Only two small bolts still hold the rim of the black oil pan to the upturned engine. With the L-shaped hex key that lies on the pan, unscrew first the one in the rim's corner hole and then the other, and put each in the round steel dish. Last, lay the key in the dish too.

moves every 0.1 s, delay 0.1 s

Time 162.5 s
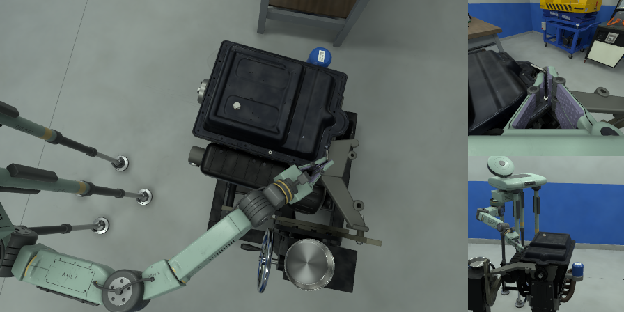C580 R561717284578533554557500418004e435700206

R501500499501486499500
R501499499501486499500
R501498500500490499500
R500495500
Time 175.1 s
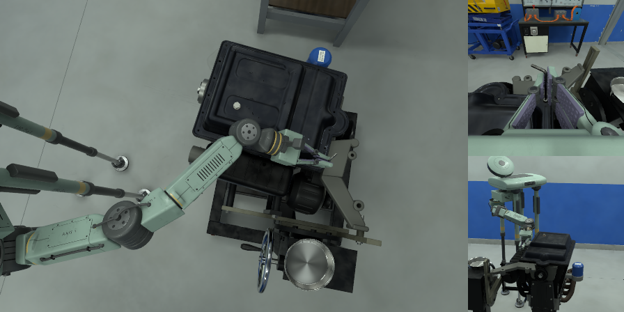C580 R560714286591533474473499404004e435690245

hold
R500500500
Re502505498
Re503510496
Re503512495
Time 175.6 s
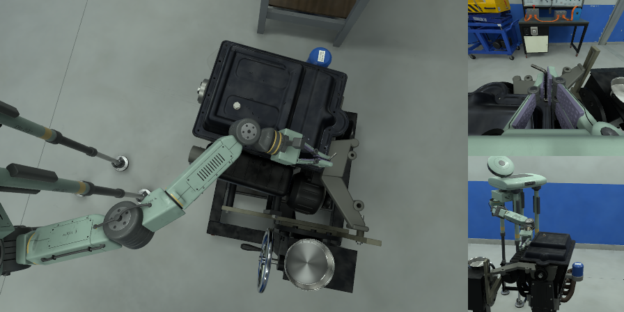C580 R560714286591533474473499404004e435692244

Re503512496
R500500500
R501503499501500499500
R501504499
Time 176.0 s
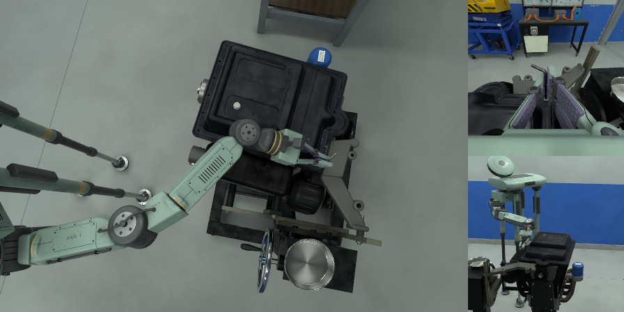C580 R560715286591533474473500404004e436695242

R500504499
R500503500
R500504500500499501500
R500504500500496501500
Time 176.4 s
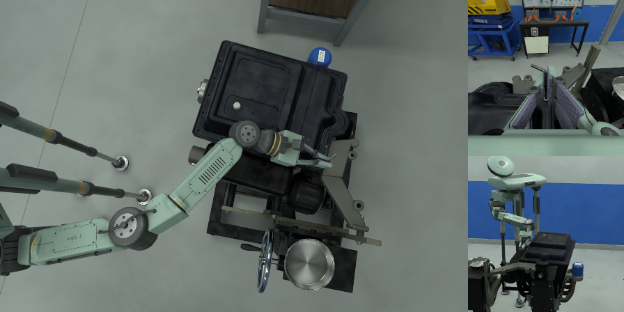C580 R560715285591532475474501404004e436695241

R500504500500491501500
R500504499500485501500
R501504499500478501500
R501503498500472500500
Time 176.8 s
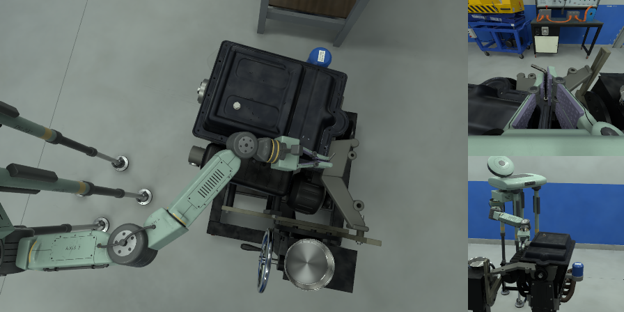C580 R560716285594533494494501400004e437693227

R501504498500469500500
R501504499499472500500e494497462
R500504500499477500500
R500504500499481501500e497498486
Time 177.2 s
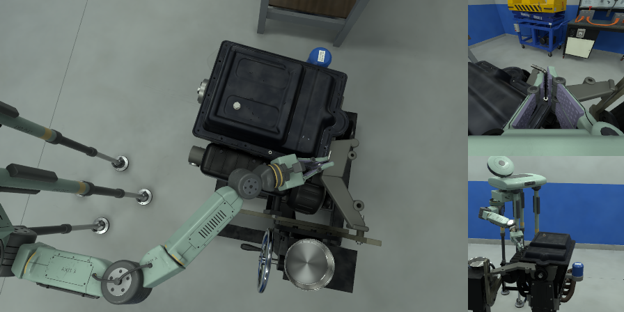C580 R560716284589532532533500406004e434692209

R500504500500483501500e499504490
R500504500500485501500e500509493
R500503500499487500500e502515495
R501503500499487500500
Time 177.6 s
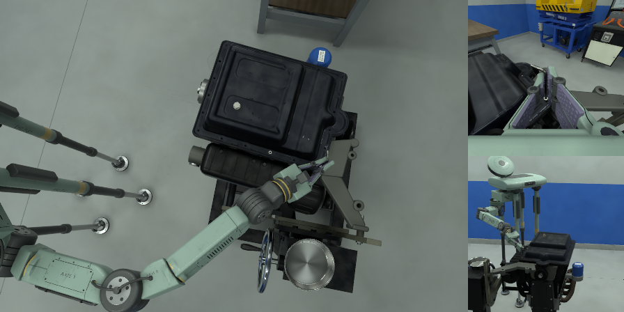C580 R560716284580532551554500416004e434695206

R501502500500487500500
R501502500500487500500
R501502500500486500500
R501501500500487500500
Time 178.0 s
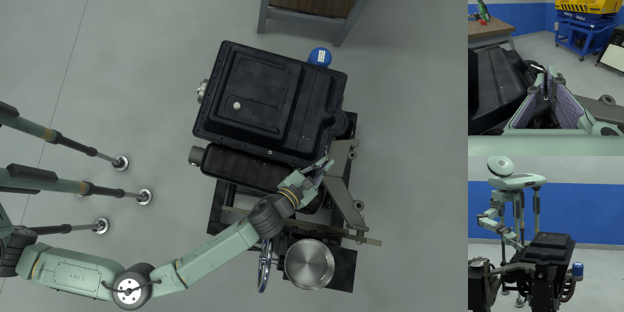C580 R561716284569533565569500427004e436708209

R500497500
R500494500500501500500
R500493500500508500500
R500498501500512500500
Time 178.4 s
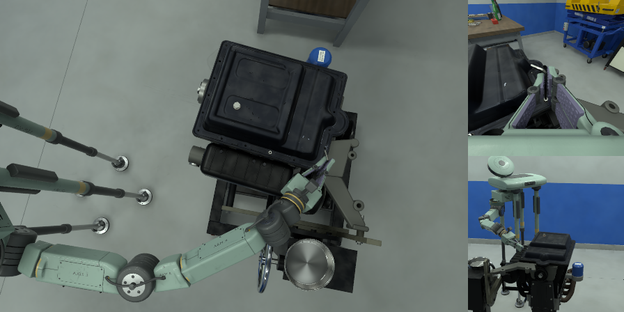C580 R561714283568533566570500428004e437707210

R499499502500513500500
R499499501500513500500
R499499500500513500500
R499501500500513500500e494465505
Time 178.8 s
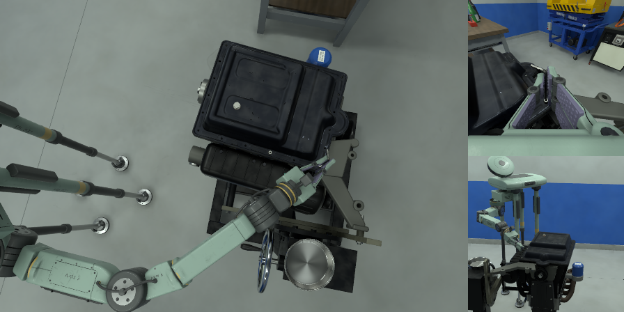C580 R561714284579533552555500416004e434695207

R499501501501513501500
R499500501501514501500
R500499501500514500500
R500499501500515500500
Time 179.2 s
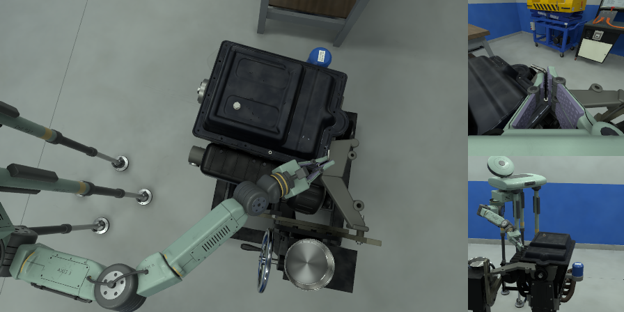C580 R560714284587533536538500407004e433687210

R501499500501515500500
R500499501501514500500
R500500501500513500500
R500501501500515500500e502497523
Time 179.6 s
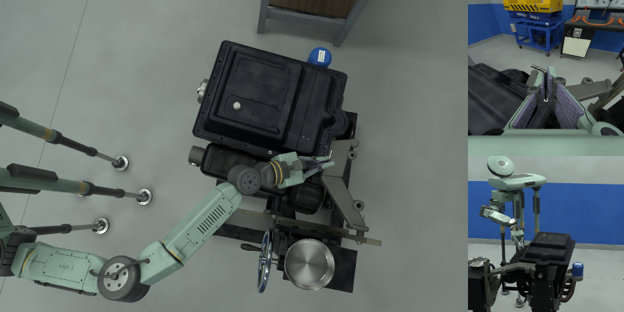C580 R560714285593533517518500402004e435689216

R501501502500525500500
R501499503500534500500
R499500504499529500500
R498501501499517500500
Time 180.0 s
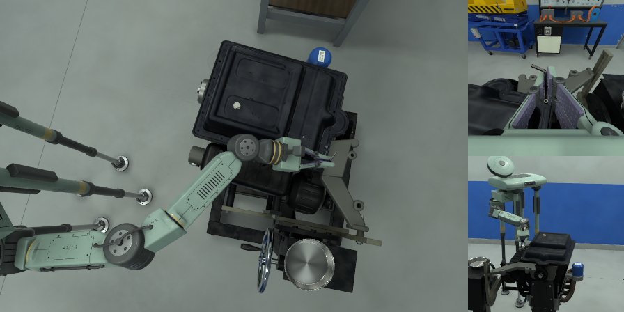C580 R561714286592533480479500402004e436692238

R499500498500507500500
hold
R500500501
hold
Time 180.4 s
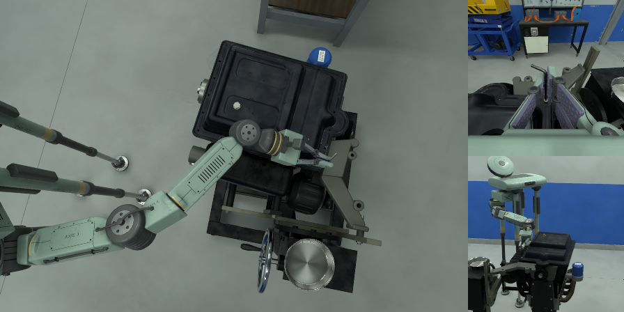C580 R560714286591533475473500404004e435693243

hold
R500502500
R500504500500500499500
R500505499
R500504500
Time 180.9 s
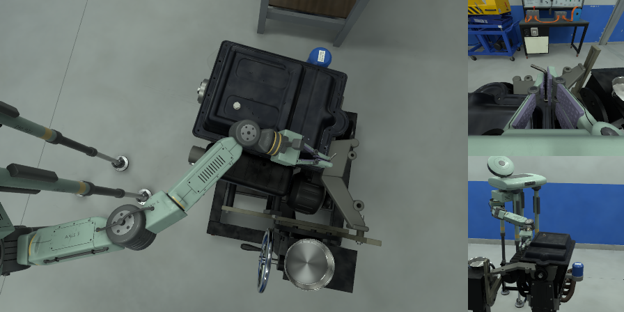C580 R560715286591532475473501404004e436693242

R500504500
R500504500499498501500
R500505500499494501500
R500504499500489501500
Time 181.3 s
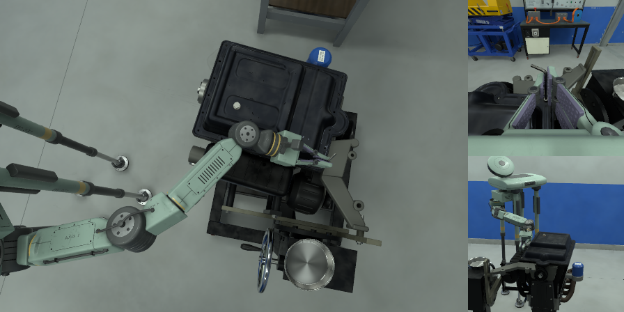C580 R560715286592531478477500403004e436693239

R500504498500482501500
R500504498500476501500e499489449
R500505498500471501500e496490448
R500505498500470501500
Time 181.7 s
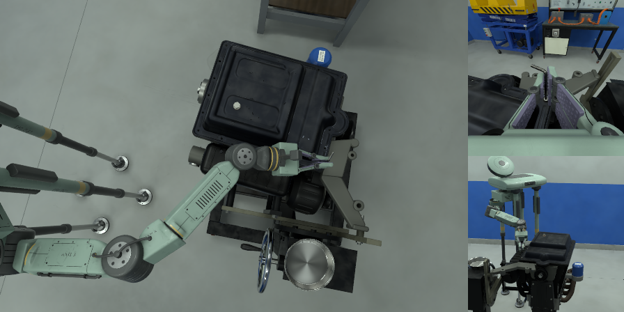C580 R560715285595531509509500400004e435688219

R500505499499475501500
R500505499499482501500
R500504500500486501500
R500505500500487501500
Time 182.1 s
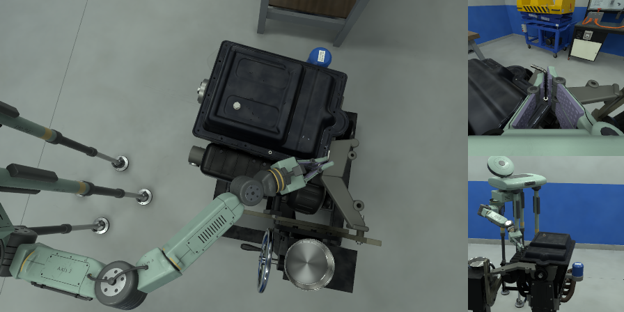C580 R560716284588531536538501407004e433687210

R500505500499488501500
R500505500499490501500e500498500
R500504500499492501500e503513493
R500504501500492501500e505525490
